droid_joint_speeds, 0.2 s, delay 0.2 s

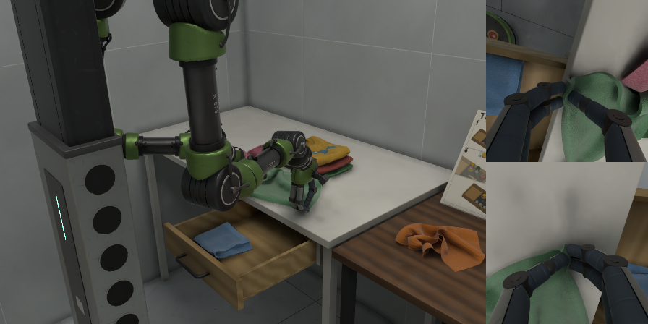R joints -20 -6 97 -8 -51 -167, 480 -86 795, 2 3 -100, -99 -17 -3, 0, tips 0 -7 141, 12 7 144, -12 8 145. L joints -30 -22 106 -48 -45 -116, 413 126 794, 29 2 -96, 94 19 29, 2, tips 0 9 143, 12 -10 145, -12 -10 145. Torso joints 678. Base. Camera -414 -1013 1479, 55 75 -38, 79 -61 -5

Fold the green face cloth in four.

[-0.02, -0.01, 0.07, -0.06, -0.02, 0.07, 1.00, 0.000, 0.000, 0.000, 0.000, 0.000, 0.000, 0.000, 0.000, 0.000, -0.02, 0.02, 0.03, -0.01, -0.11, 0.03, 1.00, 0.000, -0.007, -0.006, 0.000, 0.006, -0.005, 0.000, 0.005, -0.005, 0.000, 0.000, 0.000, 0.00]
